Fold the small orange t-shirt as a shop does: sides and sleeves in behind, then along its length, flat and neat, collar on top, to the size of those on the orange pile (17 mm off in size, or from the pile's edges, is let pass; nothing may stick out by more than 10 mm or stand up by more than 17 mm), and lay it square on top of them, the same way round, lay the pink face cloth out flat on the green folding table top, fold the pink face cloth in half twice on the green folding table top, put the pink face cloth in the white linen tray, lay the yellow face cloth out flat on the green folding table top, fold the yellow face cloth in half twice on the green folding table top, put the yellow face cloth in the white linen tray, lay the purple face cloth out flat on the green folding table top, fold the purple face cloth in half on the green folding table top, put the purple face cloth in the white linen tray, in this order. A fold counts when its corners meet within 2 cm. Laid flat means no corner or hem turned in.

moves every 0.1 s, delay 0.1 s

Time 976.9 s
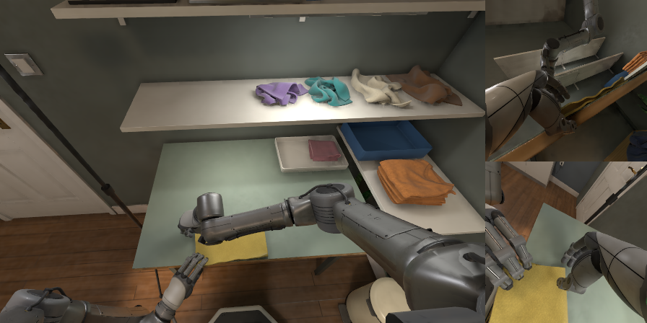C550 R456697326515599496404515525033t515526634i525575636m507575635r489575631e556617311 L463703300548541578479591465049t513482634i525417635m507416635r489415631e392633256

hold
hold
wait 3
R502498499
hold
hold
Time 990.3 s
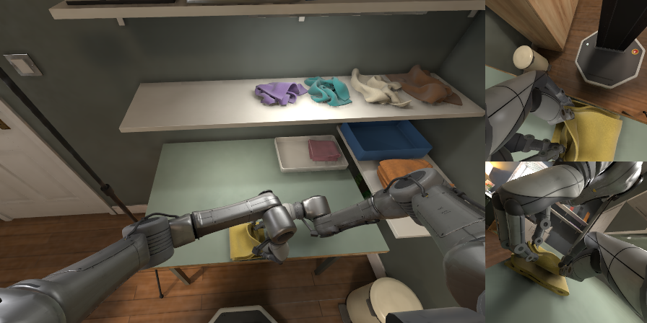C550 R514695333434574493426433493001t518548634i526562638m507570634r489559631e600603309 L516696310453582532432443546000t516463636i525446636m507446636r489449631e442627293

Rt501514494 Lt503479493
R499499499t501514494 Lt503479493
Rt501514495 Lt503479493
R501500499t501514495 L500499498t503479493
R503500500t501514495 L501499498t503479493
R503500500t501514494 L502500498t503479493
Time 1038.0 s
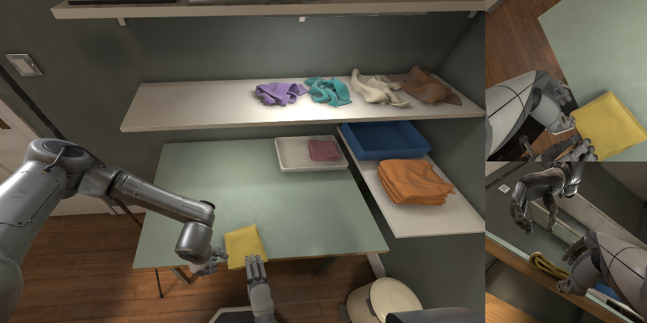C550 R506700299487547587493412546045t514520634i525581636m507581635r489582632e583645228 L479687301561578515575437518033t515474634i525425636m507425635r489425631e402586317

R496503499500505500500 L489489498499503505500
R493504499500508500500 L484484498499505507500
R491503500500510500500 L480482498498506508500
R490502501500512500500e469505498 L477482499498507509500
R490501503500513500500 L476484501499508510500
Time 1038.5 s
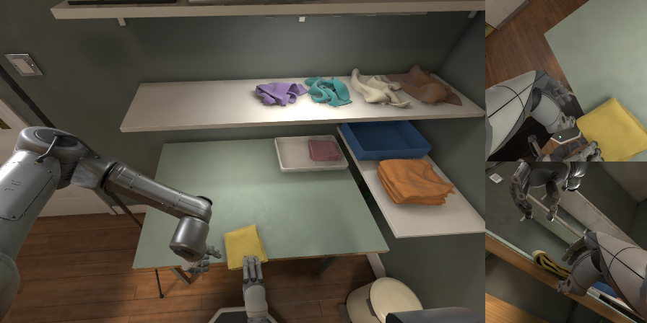C550 R503702299497547588499412547045t514520634i525581636m507581635r489582632e573647226 L472681300555583509582445514033t515474634i525425636m507425635r489425631e401579319

R491500505500513500500 L475485503499508510500
R493500506499512500500 L475486505499508510500
R494499505499508500500 L477487505500509510500
R497499504 L480487504500510509500
R499499504500501500500 L483487505500510508500
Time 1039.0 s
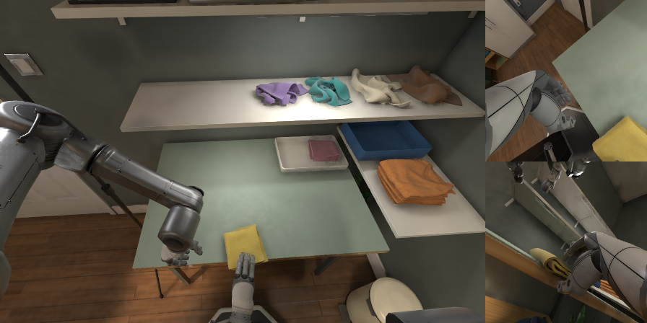C550 R500702301514547587508412546045t514520634i525581636m507581635r489582632e558648225 L459674302541591501591459503033t515474634i525425636m507425635r489425631e400567322

R499499504 L484487506500510508500e504480505
R499498503 L484488506501510508500e507482505
R500498502 L484489506501510508500e505484504
R500498501 L484489506501511507500e506484503
R501498500 L485489506502511507500e504485503
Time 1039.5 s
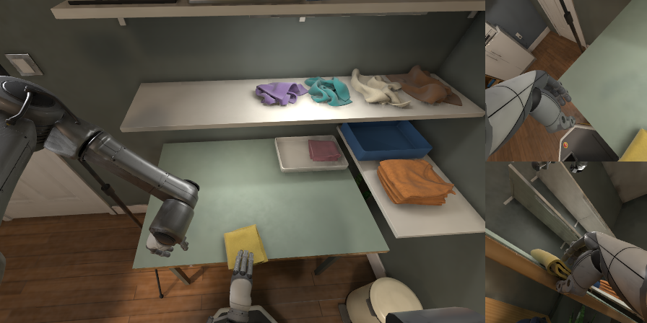C550 R499702304516547587509412546045t514520634i525581636m507581635r489582632e556648227 L448668305527596496595473484033t515474634i525425636m507425635r489425631e402557324

R501496500 L485490505502510507500e505488502
R501495500 L485491506502510507500
R500495499 L487492506502510506500
R500496499 L489493504502508505500
R501496499 L491494503502506504500
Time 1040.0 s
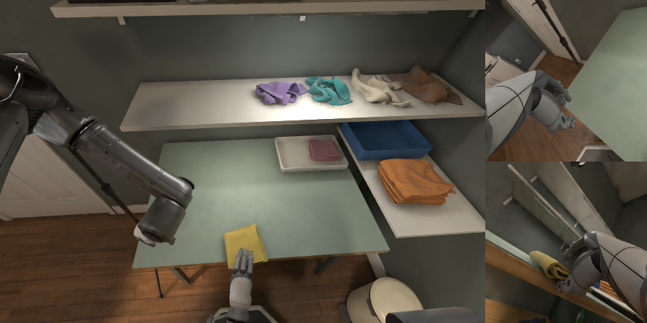C550 R499700304516547587509412546045t514520634i525581636m507581635r489582632e558648226 L439662309514599495592485464033t515474634i525425636m507425635r489425631e403548325

R501496499 L494496502502505503500
L498498501501503502500
hold
hold
hold
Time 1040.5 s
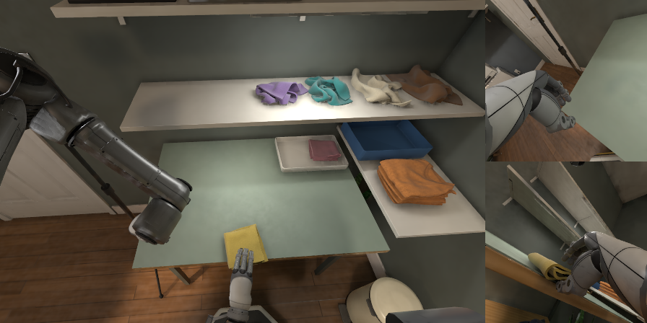C550 R499699304516547587509412546045t514520634i525581636m507581635r489582632e559648225 L435660311508600496589491455033t515474634i525425636m507425635r489425631e404546325

hold
hold
L501499498
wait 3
R501498500
R501496501 L501499499
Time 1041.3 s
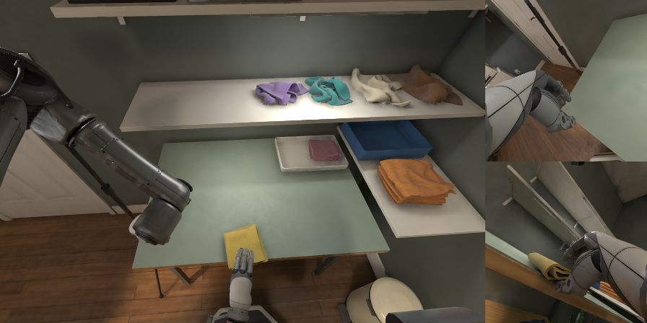C550 R499699304516547587509412546045t514520634i525581636m507581635r489582632e559648225 L435660311508600496589491455033t515474634i525425636m507425635r489425631e404547325

R500495501
R500495502
R501496503
R501496503
R500497503
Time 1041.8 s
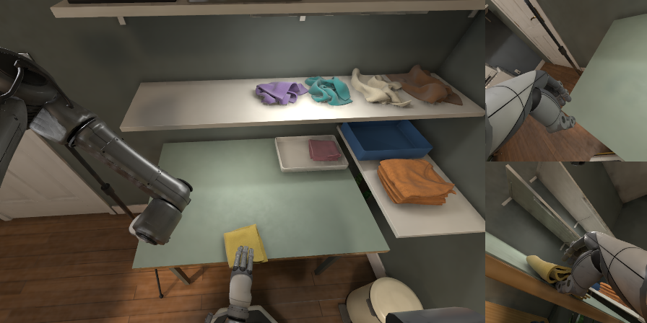C550 R499697305516547587509412546046t513519634i525581636m507581635r489582632e560648225 L435660311508600496589491455033t515474634i525425636m507425635r489425631e404547325

R500499504t500503500e499499507
hold
Rt501505499
Rt501506499 L501500500
Rt501507499
Rt501507500
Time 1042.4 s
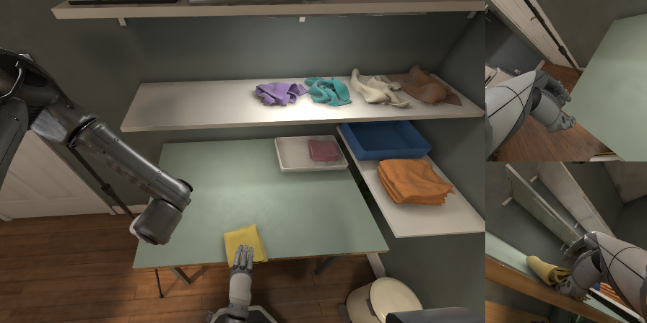C550 R499697306516548586509412547048t513517634i525581636m507581635r489582632e560648227 L435661311508600496589491455033t515474634i525425636m507425635r489425631e404547326

R501498502t501508500
R501497501
R501497500t502510499
R501497501t502511499
R500497502t502511499
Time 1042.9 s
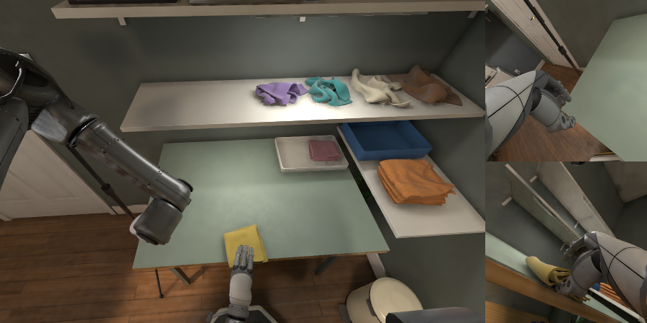C550 R499696306516548586509412547048t513517634i525581636m507581635r489582632e561648226 L435661311508600496589491455033t515474634i525425636m507425635r489425631e404547325

R500498503t502512499
R500498503t502513499
Rt502514499
Rt503515498
Rt503516498
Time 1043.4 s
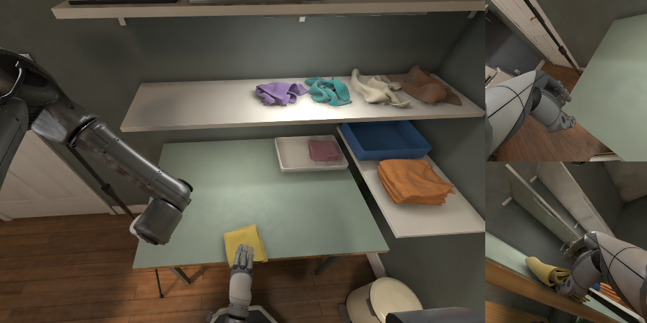C550 R499696306516548586509412547049t513516635i525581636m507581635r489582632e561648226 L435661311508600496589491455033t515474634i525425636m507425635r489425631e404547326

Rt500501500
Rt499492501
Rt498491501
hold
hold
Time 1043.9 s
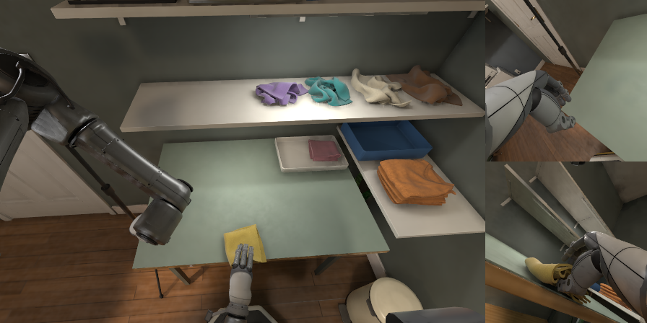C550 R499695307516547587509412546042t514523634i525581636m507581635r489582632e560648226 L435661311508600496589491455033t515474634i525425636m507425635r489425631e404547325

hold
hold
R501500502499500500500
R501500504497500500500
R500500505496500501500
R500499505496500501500
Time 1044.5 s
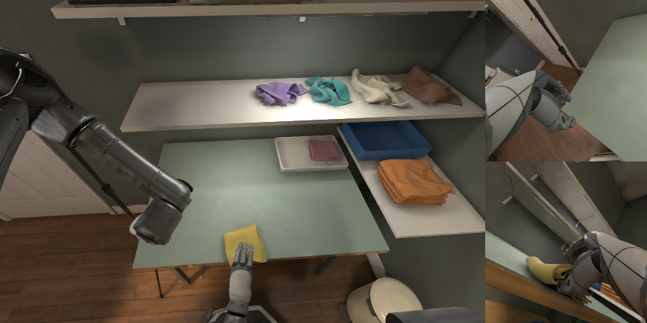C550 R499696308516549586509413548044t514521634i525581636m507581635r489582632e561648227 L435661311508600496589491455033t515474634i525425636m507425635r489425631e404547325

R501499504495500501500
R501499502495500501500
hold
hold
hold
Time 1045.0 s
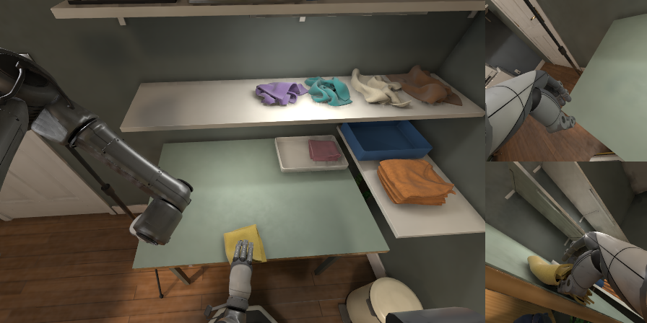C550 R498696310515556582510417555044t514521634i525581636m507581635r489582632e562648226 L435661311508600496589491455033t515474634i525425636m507425635r489425631e404547325

hold
hold
R502500500
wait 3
R501501498t500502500i500497499m500499500r500498500
R501503497t501505500i500494499m500495500r500494500
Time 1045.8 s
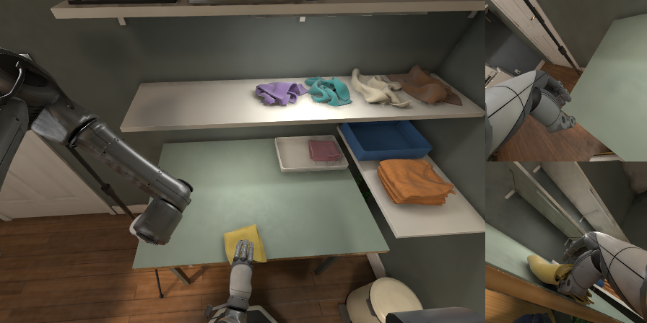C550 R499696310515556582510417555044t514521634i525581636m507581635r489582632e563648226 L435661311508600496589491455033t515474634i525425636m507425635r489425631e404547325

R501504496i500494500
R501504496t501504500m500495500r500494500
R501503497t501504500i500496500m500495500r500494500
R501502497i500495500r500494500
Rt500503500i500495500m500495500r500494500
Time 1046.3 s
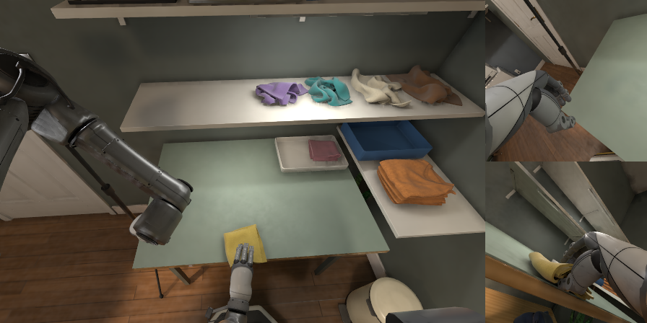C550 R499698309515556582510417555031t515527634i525574635m507574635r489574632e562648226 L435661311508600496589491455033t515474634i525425636m507425635r489425631e404547325

R500500499t500503500i500495500m500495500r500494500
R500500499t500503500i500495500m500495500r500494500
Rt501504500i500495500m500495500r500494500
Ri500495500m500495500r500494500
Rt501504500i500494500m500495500r500494500
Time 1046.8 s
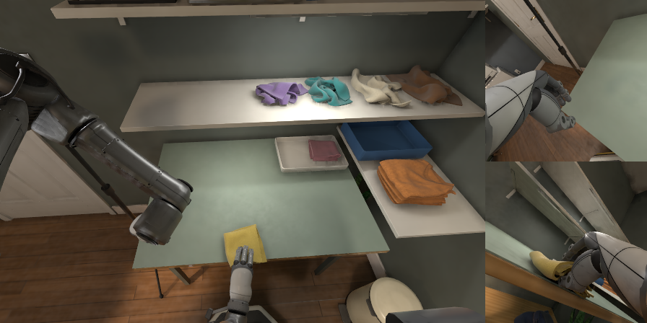C550 R499699308515556582510417555019t515532634i525566636m507567635r489564632e561648226 L435661311508600496589491455033t515474634i525425636m507425635r489425631e404547325

Rt501504500i500494500m500495500r500494499
Rt501505500i500494500m500495500r500494499
Rt501506500i500493499m500494500r500494500
Rt501507500i499492499m500494500r500495500
Rt500503499i499492498m500493499
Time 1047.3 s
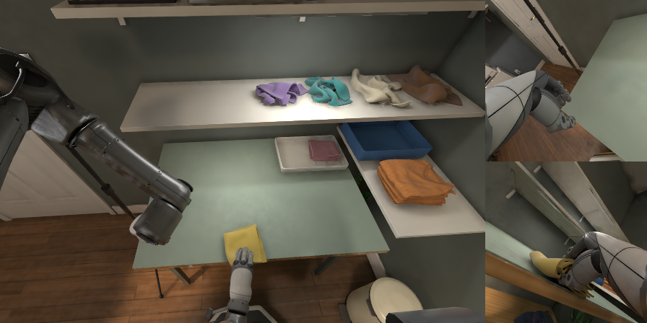C550 R499699308515556582510417555011t516533635i526559636m507560636r489555632e561648225 L435661311508600496589491455033t515474634i525425636m507425635r489425631e404547325

Ri499492498m500492499r500497499
Rt502510498i499495498m499496498
Rt502517496i498493497m499497497
Rt503523495i497492497m499496497
Rt503524494i497491497m500494497
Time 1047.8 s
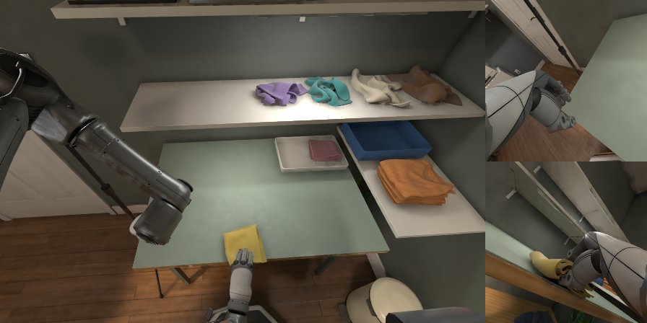C550 R499699308515556582510417555008t515531636i525554636m506557636r489553632e561648226 L435661311508600496589491455033t515474634i525425636m507425635r489425631e404547325

Rt503523494
Rt503523493
R501496501t503522494i498489496m499493497
R501491502t503522494
R501485504t503522493
